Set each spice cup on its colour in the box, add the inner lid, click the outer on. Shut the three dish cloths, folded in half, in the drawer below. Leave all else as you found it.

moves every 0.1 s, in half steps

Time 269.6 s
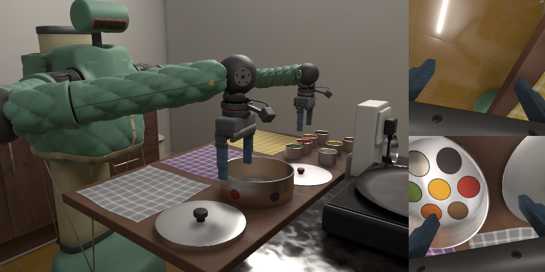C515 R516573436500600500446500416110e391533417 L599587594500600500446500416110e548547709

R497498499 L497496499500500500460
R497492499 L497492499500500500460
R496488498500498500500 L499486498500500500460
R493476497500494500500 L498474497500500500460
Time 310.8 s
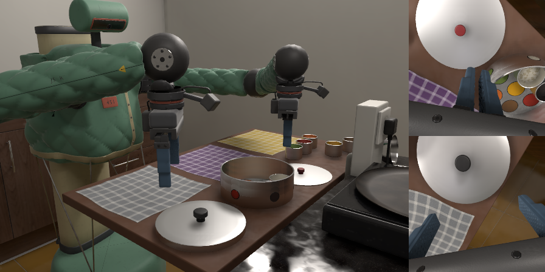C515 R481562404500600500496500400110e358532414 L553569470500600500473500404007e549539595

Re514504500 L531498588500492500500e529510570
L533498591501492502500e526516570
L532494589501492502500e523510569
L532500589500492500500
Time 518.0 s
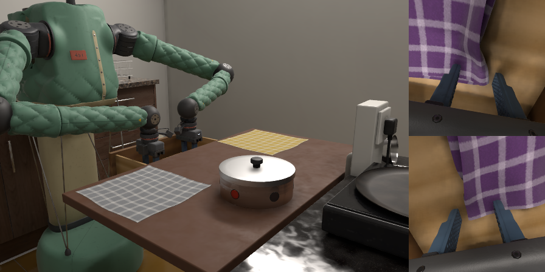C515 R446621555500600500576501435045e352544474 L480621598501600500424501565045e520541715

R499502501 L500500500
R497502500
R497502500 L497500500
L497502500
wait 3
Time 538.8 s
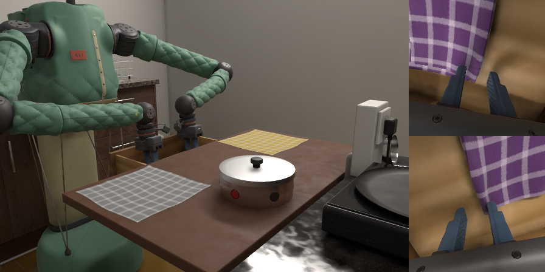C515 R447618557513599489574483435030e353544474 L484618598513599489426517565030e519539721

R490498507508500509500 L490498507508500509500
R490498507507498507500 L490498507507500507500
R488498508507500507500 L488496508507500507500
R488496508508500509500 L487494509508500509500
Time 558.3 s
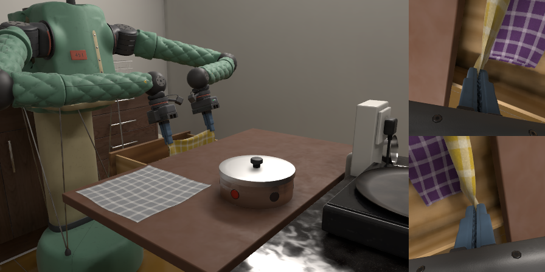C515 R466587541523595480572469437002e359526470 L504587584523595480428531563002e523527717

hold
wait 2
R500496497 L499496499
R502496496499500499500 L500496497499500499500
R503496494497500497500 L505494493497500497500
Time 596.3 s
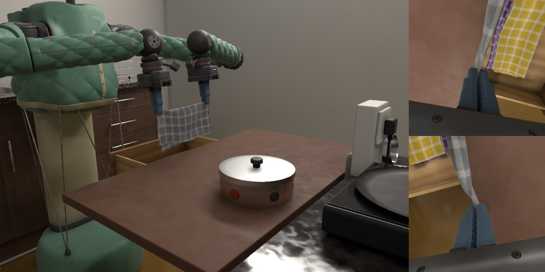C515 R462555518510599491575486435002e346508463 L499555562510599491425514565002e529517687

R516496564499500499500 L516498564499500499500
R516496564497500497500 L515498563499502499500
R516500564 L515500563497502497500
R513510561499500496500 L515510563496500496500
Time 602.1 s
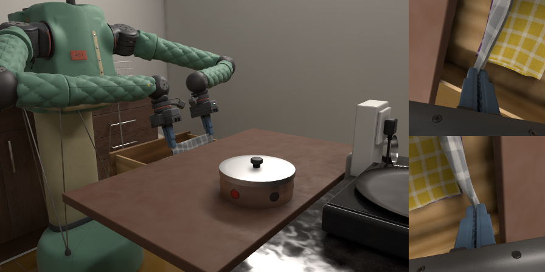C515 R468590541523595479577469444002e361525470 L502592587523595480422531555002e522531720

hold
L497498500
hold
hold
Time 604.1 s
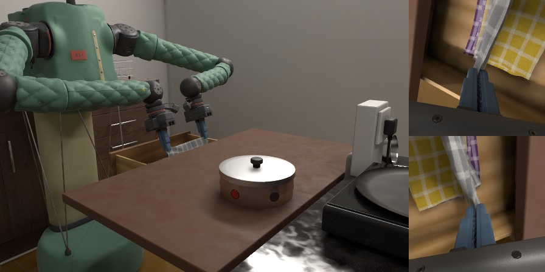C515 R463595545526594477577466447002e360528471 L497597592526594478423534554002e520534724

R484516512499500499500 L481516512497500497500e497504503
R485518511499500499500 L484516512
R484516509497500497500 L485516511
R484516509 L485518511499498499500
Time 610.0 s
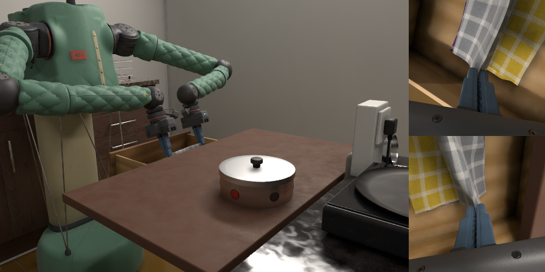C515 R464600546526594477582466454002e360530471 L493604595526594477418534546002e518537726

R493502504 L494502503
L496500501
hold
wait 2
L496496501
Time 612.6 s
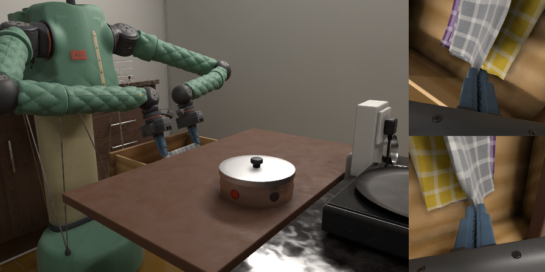C515 R460601549527593476582465456002e360530471 L488605599528593477418536544002e517538728

R493508504 L493506504
R493506504 L493506504
R493506504 L493508504
R493508504 L493508504500502500500
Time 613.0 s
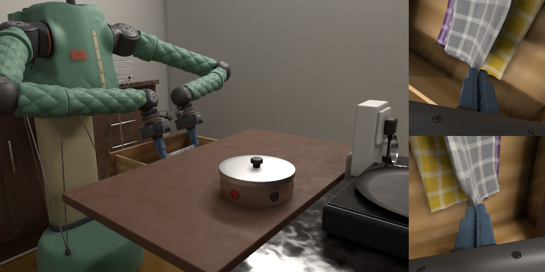C515 R459603550527593476582465456002e359531472 L487607600528593477418536544002e516539729

R493508504 L494506503
R491508505500502500500 L494506503
R491508505 L494506503
R493508504 L494506503
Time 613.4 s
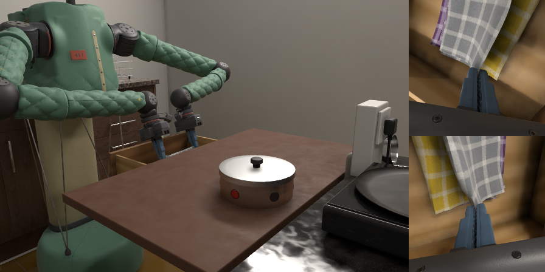C515 R457605551527593476582465455002e359533472 L486609600527593476418535545002e516540729

R491508503 L494506503
R491508503 L494506503
R493506504 L494506503500502500500
R493506504 L494506503
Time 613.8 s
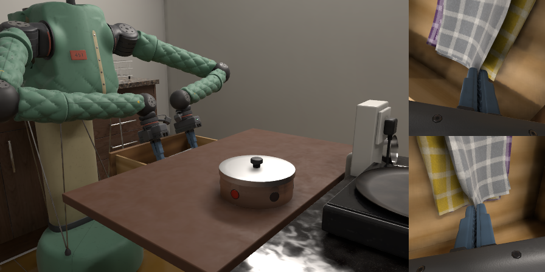C515 R456607552527593476582465455002e359534472 L485611601527593476418535545002e515541730

R493506504500502500500 L494508503
R491508503 L494508503
R493508504 L494508503
R493508504501500499500 L494506503501502499500
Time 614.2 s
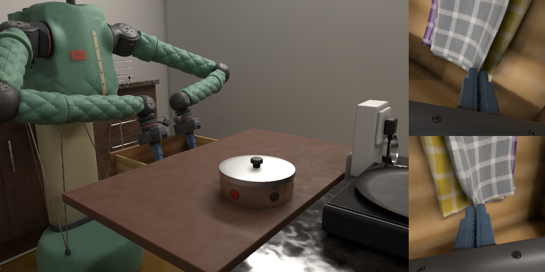C515 R455609552527593476582465454002e358536473 L485613601527593476418535546002e515541730

R493508504 L494506503
R491508503500502500500 L494506503
R493506501500502500500 L494504503
R496502501 L496502501
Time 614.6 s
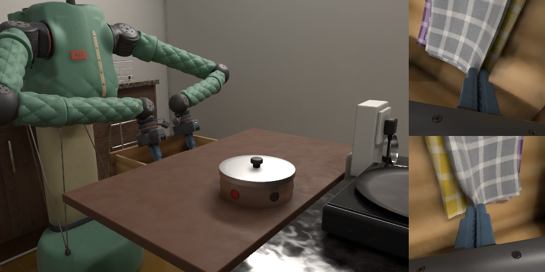C515 R454611553527593476581465453002e358538473 L484615602527593477419535547002e515542730

R496500501 L497500500
hold
hold
R499498499500500500528 L497498500500500500528
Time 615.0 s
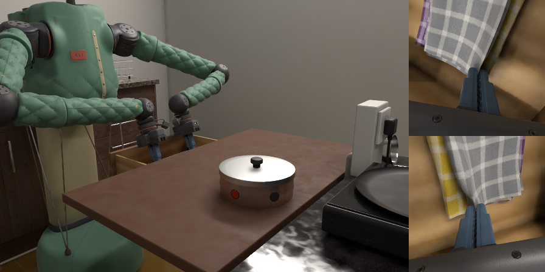C515 R454611553527593476581465453002e357538473 L484615602527593477419535547002e515542730

hold
L499496501501502501500
R499494501501500501500 L499494501503502503500
R499494501503500503500 L499492499503500503500
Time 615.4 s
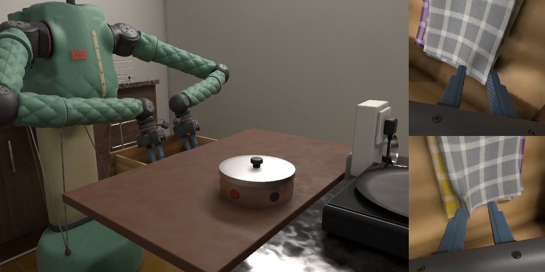C515 R454611553526594477581466453030e358538473 L484615602526594477419534548030e515542730

R499494499506500503500 L497492500503500503500
R499496499506502503500 L497492500503500503500
L497494500503500503500
R499496501501500501500 L497496500
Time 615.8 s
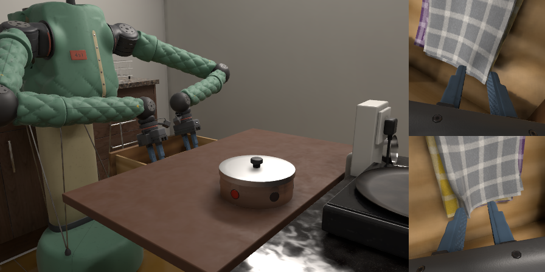C515 R454611553524595479582469452030e357537473 L484614602524595479418531548030e515541729

R497496500
hold
hold
hold
L497496500501500501500
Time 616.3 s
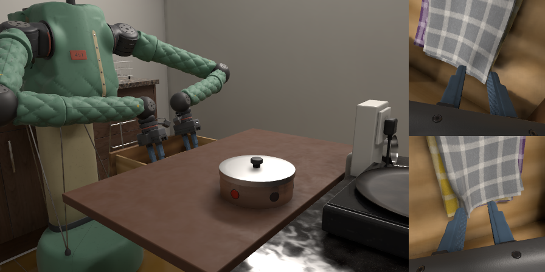C515 R454611553524595480582469452030e357537473 L484614602523595479418531548030e515541729

R497498500501500501500
R496500501503500503500 L496498501503500503500
R494500503504500504500 L494498503504500504500
R494500505505500506500e507496502 L496496504507500507500
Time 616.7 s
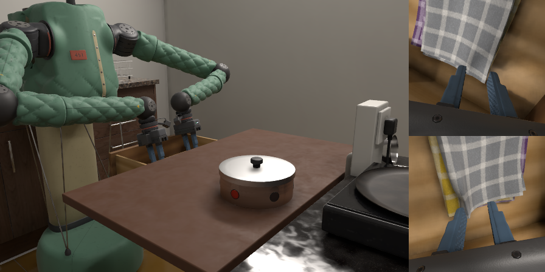C515 R454611553522596481582471451030e357537473 L483614602522596481418529549030e515541729

R494500505507500507500 L493496504508502509500
R493502504508500509500 L493496504508502509500
R493502504508500509500 L493496504507500507500
R493502504508502509500 L493496504507500507500e508494485
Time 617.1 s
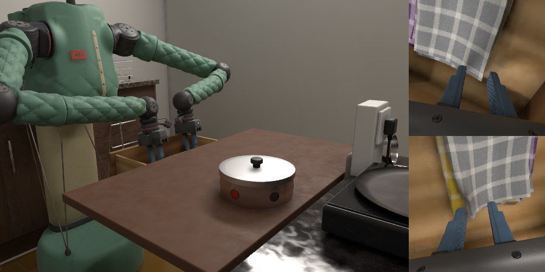C515 R452612554516598486584479450030e357537473 L482614603515598486416520551030e516540728

R491500505508502509500 L491498505508500509500
R491502505508500509500 L493498507508500509500
R490500507507500507500 L493496507508500509500
R488502508507500507500 L490496507508500509500
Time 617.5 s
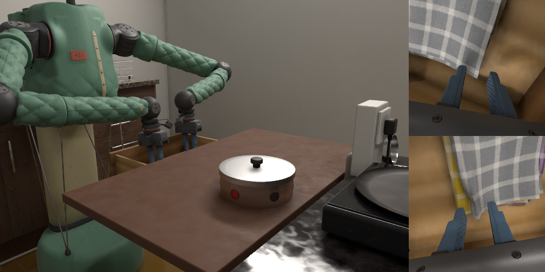C515 R451613555510599492585488448030e357537473 L481614605509599492415512552030e517539726

R487500509508502509500 L487496507507502507500
R485500511508502509500 L487496509508502506500
R484500512507502507500 L485496511510502507500
R483494513507502507500 L485488511508502509500
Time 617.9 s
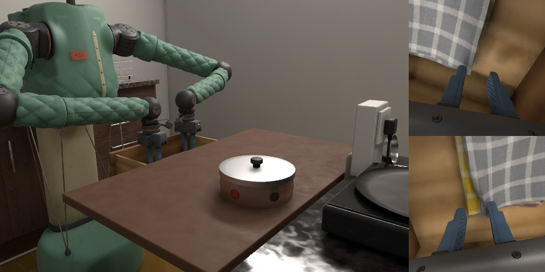C515 R448613558504600497585495447030e357538473 L479614606503600498415504553030e518539725

R484484512507500507500 L487480509507502507500
R490474507504500504500 L491472508
R494466503 L494466503
R497464500 L497464500
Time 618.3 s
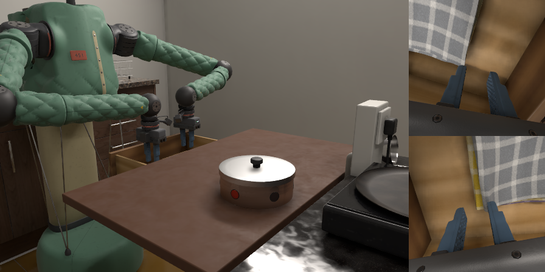C515 R447609559500600500584500446030e357537472 L477609608500600501416500554030e518537725

R497464500 L499464499
R497464500e507478496 L499464499
R497464500 L499464499
R500464500 L497464500
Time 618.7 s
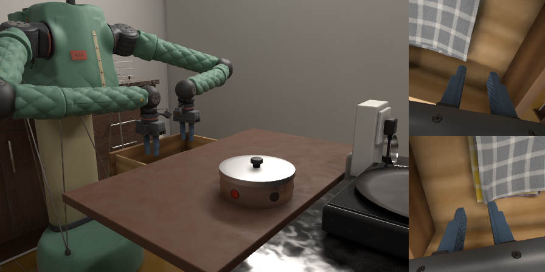C515 R446603559500600500584500446030e357533471 L477603608500600501416500554030e519535725

R499466501 L497464500
R497470500 L500470500
R497476500 L500476500
R497482500 L497482500
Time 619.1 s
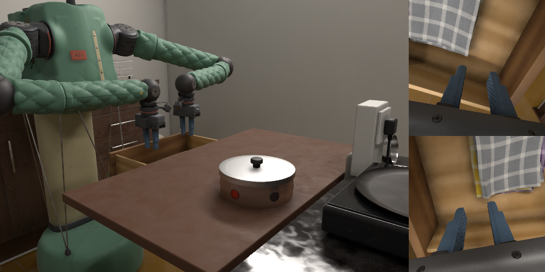C515 R447596559500600500584500446030e358530471 L478596608500600500416500554030e520532725

R497488500 L497488500
hold
L497496500
hold
hold
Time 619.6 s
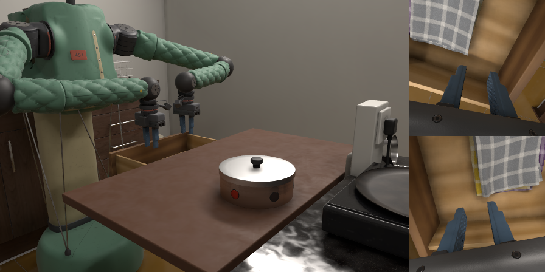C515 R446595559500600500584500446030e358530470 L477595608500600501416500554030e520532725

R497492497500502500540 L494496500
R496484496500502500540 L489496497
R493470490500502500540 L480494494500502500500
R494456484500502500540 L472492490499504499500
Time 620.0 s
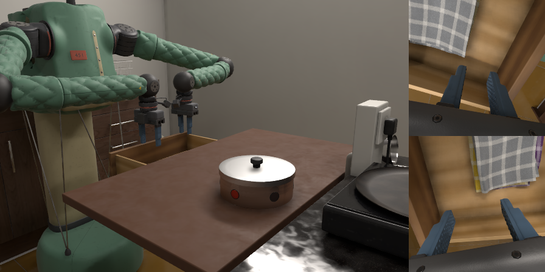C515 R446591558500600500584500445075e357528470 L475594607500600500416500555030e520533724

R491440476500504500540 L462488486497506497500
R487432471500504500527 L455488481497508497500
R477436461500506500500 L451488480499508499500e509510454
R468448451 L450488481499508499500
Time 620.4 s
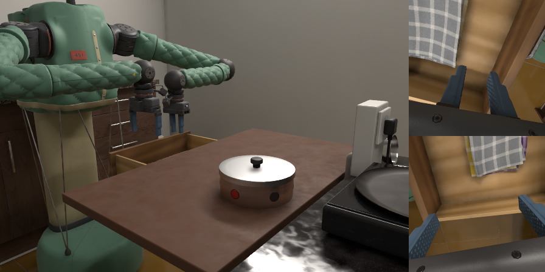C515 R444580552500600500582500443110e351521466 L467593604501600499419502559030e521535717

R458462440500504500500 L448488485497506497500
R454474436500504500500e423476479 L448492491497506497500
R453480435500504500500e421480483 L446496498497504497500
R454482436500504500500e421482486 L449500501497504497500
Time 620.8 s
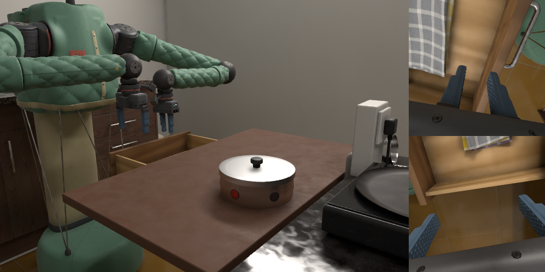C515 R434573537500600500580500440110e336516462 L456591601504600497422505562030e522538709

R451480436e423480490 L447502505
R450480434499504501500 L447502505499502499500
R453480435 L446502506497502497500
R453482435500504500500 L447504508497504497500
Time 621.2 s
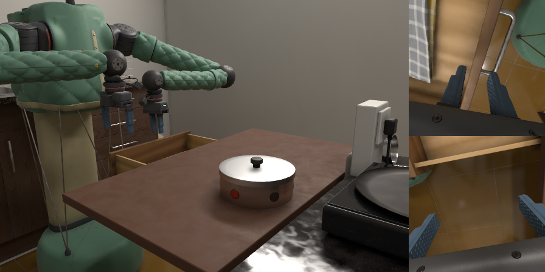C515 R425570525500600500579500439110e318511460 L447592602505600495423507563030e521543703

R453480435500504500500 L449504507497504497500
R456482440 L460502504
R472488464 L477500502
hold
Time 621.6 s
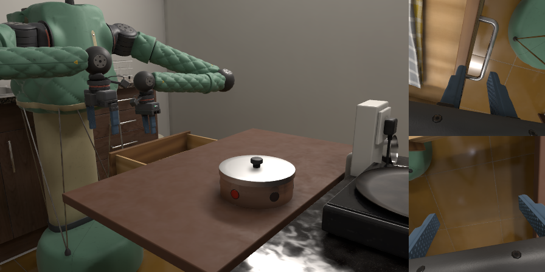C515 R417567514500600500578500437110e303509460 L438593603507600494424509564030e520547698

hold
L501498504500500500500
L500498503
hold
hold
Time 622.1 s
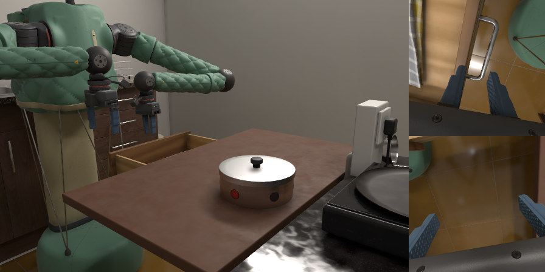C515 R417567513500600500578500437110e303509460 L438593603507600494424509564030e520547698

R500496503 L500500503
hold
hold
hold
L497500503
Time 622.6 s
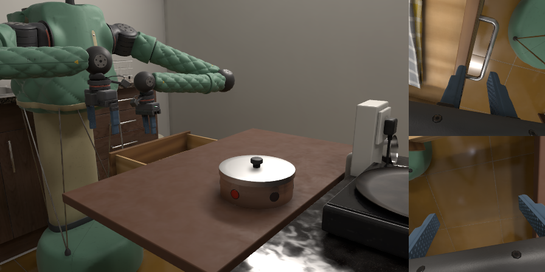C515 R417567514500600500578500437110e303509460 L439593603506600494424509564030e520547698

L494502503501500501500
L489506502504502504500
L486510502505502506500
R500498503 L481518504505502506500
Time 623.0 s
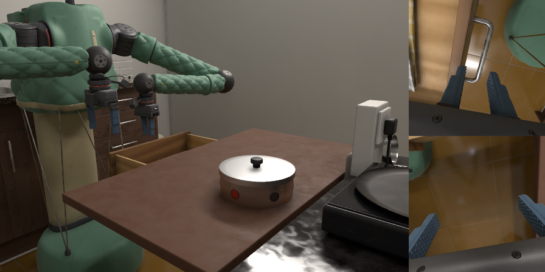C515 R417567514500600500578500437110e303509460 L436595603504600497424505565030e519549697

L479526503504502504500
L484530504
L493532504497500497500
L498534504495500494500
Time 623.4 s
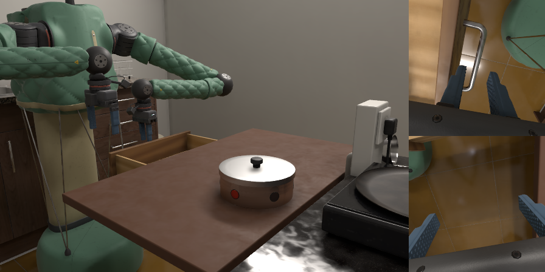C515 R417567514500600500578500437110e303509460 L434602604503600497425504566030e518553696

L498536504493500493500
L501534504492500491500
L503534503492500491500
L504534502492500491500
